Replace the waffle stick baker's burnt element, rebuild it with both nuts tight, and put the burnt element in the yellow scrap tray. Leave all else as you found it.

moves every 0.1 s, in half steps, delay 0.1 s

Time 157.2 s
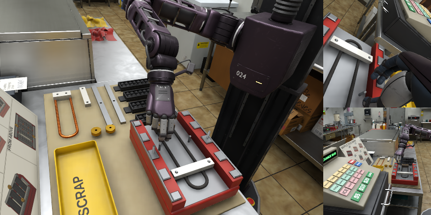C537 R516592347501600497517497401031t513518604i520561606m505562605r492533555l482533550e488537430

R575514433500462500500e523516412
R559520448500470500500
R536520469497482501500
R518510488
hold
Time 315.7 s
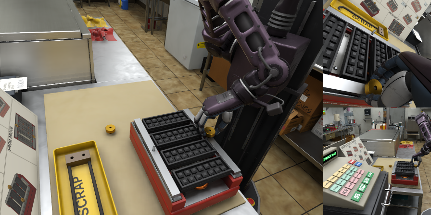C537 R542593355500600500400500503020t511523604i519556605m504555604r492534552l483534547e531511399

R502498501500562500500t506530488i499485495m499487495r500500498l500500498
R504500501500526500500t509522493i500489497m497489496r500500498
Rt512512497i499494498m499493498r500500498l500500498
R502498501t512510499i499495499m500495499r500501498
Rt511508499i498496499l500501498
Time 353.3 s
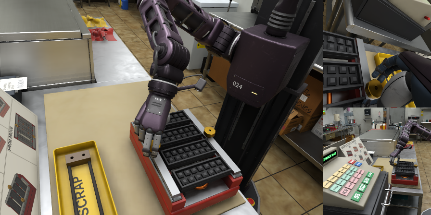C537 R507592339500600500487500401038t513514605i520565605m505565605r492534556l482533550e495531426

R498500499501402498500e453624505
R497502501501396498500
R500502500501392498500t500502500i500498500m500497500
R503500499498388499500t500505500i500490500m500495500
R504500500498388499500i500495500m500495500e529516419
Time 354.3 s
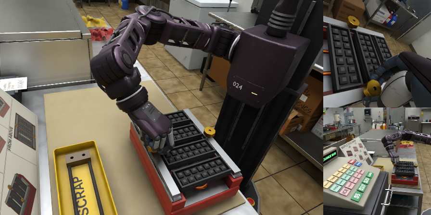C537 R506592339500600500586500449025t512520605i520558605m505557606r492534556l482533550e494545413

R502498501500612500500t505537483i498480493m499482491l500500498
R504498500498614499500t506540479i498478492m499479489r500500497l501500498
R507498498498612499500i497478492m499479490l501500498
R507498498498598499500t507535482i496480492m499481491r500500498l501500498e576374493
R506498500499576502500t509531486i496485495m497484493r500500498
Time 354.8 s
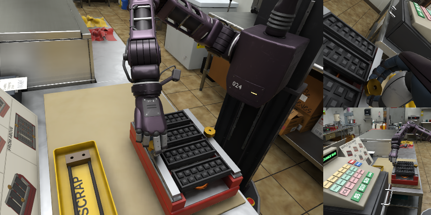C537 R506593339501600500511500401019t507523604i521554604m509556605r492534552l483533547e500524423

R504498501499562502500t511524491i498490497m496487495r500500498l500500498e581418469
R504498501500558500500t511518495i498493498m497491497r500500498l500500498e554454478
R504498501500564500500t510512497i498494499m498493498r500500498e540472479
R504498500500574500500t507508498i498495499m499495499r500500498l500500498e536482473
R507498498499584502500t503505499i499495499m500496499r500501498l500501498e522498470
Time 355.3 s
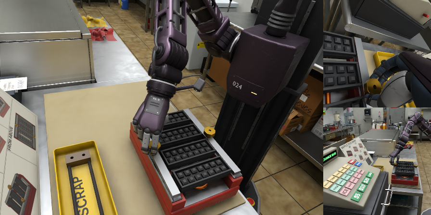C537 R506592339501600500456501410022t515522604i520557606m505556605r492533549l482533545e514511416

R506498496499594502500t501507499i499493498l500501499e506518464
R506498496499604502500t501510498i499492498m500495498e492536454
R505498498499610502500t502516495i499490497m500493497r499501499l500501500e493550441
R505500498499612502500t502518494m500493497l500501499
R505498498499612502500t503519494i498490497m500492497e549524424
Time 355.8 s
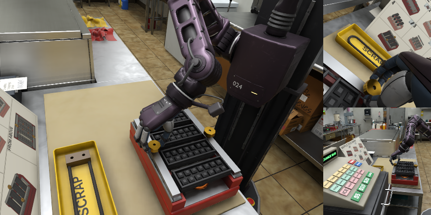C537 R506592339501600500402501478021t513521604i521556605m505555605r491535548l482535543e515519404

R505498498501606503500t502514496i498493498m500494498e567514425
R503498497499578502500t501505499i499498499m500498499e560508444
R503498497499544502500t500499500i501501500m500501500l500500501e540504468
R503498499500518500500t501496500i501503500m500503500
R503498499500506500500t501495500i500505500m500505500
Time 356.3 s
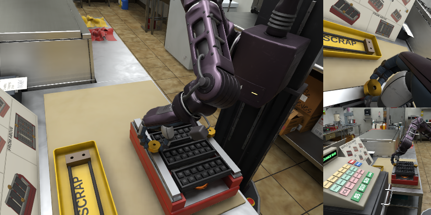C537 R506592339500600500406500535025t512520604i521558605m505557605r491535547l481535543e526521393

Rt501492500i500508500m500509500r500500503l501498502
R503498499t500495500i499506500m500507500r500499503l500499502
Rt500498500m500504500r500499506l501498504
R502500501500478500500
R500500500499436502500l500500503e465484540
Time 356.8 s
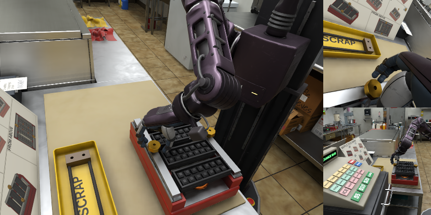C537 R506592339500600500405500531039t513514604i520565605m505565605r491534553l482533547e526520394

R501500503500404500500r500500502l500500501
R503500503500392500500r500500502l500500501e417502577
R504498501500390500500l501500501e406522584
R500498500498390499500
R500498500498390499500
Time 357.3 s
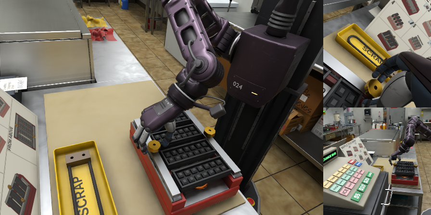C537 R506592339500600500417500444038t513514604i520565605m505565605r491534555l482533549e507521412

R502500501498390499500l500500501e440530573
R502500501500392500500
R502500501500396500500
R503498499499402497500e445586537
R501498498499404497500e445618520
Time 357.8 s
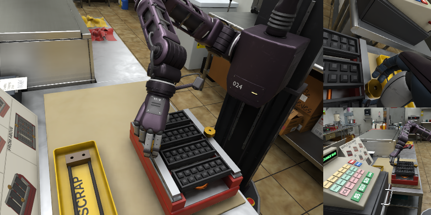C537 R507592339500600500493500400038t513514604i520565605m505565605r491534556l482533550e494533426

R497502501501400498500
R497502501501394498500
R503500499500392500500t500505500i500495500m500495500
R505500498498390499500i500490500e519538428
R504502500498392499500i500496500m500495500e534504419
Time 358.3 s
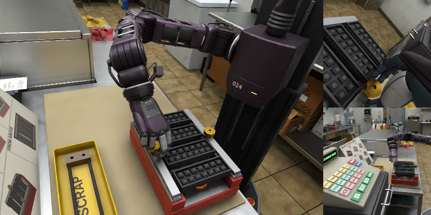C537 R506592339500600500575500433032t513517604i520561605m505561605r491534556l482533550e490554418

R504500500500418500500t500504500i500496500m500495500e539470427
R504498500500456500500t499503500i501500500m500495500e534448457
R502496501501520503500t500499500i500501500m501500500e508440514
R499498502501576503500t501514497i499494499m500495498r500500499l500500499
R501498503500606500500t503531488i498485495m499488494r500500497l501500498
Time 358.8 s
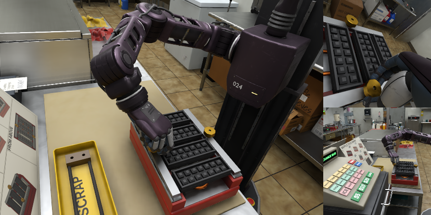C537 R506592339500600501584500445025t513520604i520558605m506557605r491534555l482533550e495543414

R504498501500614500500t506544476i497476491m499479489e491444574
R505498498499612502500t506543473i497475489m499477487l501500498
R506498496497610501500t506542475m498475488r500500498l501500498e560382512
R505498498497590501500t505539479i497479492m496479491r500500498
R501496498498568499500t504534484i500482494m499483494r500500498l500500498e584406472
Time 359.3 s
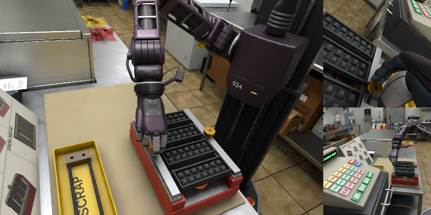C537 R507593339500600500507500400020t513523604i517555605m504555604r492534552l483533547e503521422

R500498500500556500500t503528489i501486496m501487495r500500498l500500498e561440476
R500498500500554500500t500520493i501490497m503491496r500500498e541466482
R502500501500562500500t499512496i499494498m501494497r500500498l500501498e537476478
R503498499500576500500t498508498i499496499m500495498r500501498e532486474
R503498499499584502500t499505499i499497499m500496499e518502470
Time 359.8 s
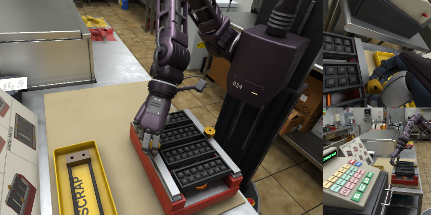C537 R506592339501600500454500411022t512522604i521556605m505557605r492534549l482534544e514511416

R501500498499596502500t500508498i499496499m500494498l500501499e501522464
R501498498500606500500t502514496i498493498m500491497r500501499e493540452
R500498500500614500500t502520494i498491498m500489496e494550442
R502498501500614500500t503524492i498490497m499488495r500501499
R502500501500612500500t503525491i498490497r500501499e550522425
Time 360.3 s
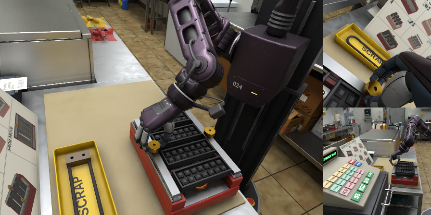C537 R506592339500600499404500472021t512521604i520555605m505556605r492535548l482535543e514517407

R504498501502604501500t502518495i499492498m500491497e570510429
R504498501502574501500t501505499i500498499m501497499e561504448
R504498501500540500500t500498500i500501500m501501500r500499501e541500471
R504498501499514502500t500496500i500503500m500503500
R502498501499504502500t500494500i500506500m500505500
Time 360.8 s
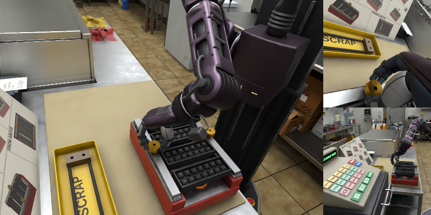C537 R506592339500600500407500536024t512520604i520556605m506558605r492535548l482535543e526520393

Rt501493500i500509500m500508500r500498502l500499503
Rt501495500m500506500r500499505
Rt501498500i500504500m500503500l500498505
Rr500500503
R502500501501474498500i500499500r500500502l500500502e478496517
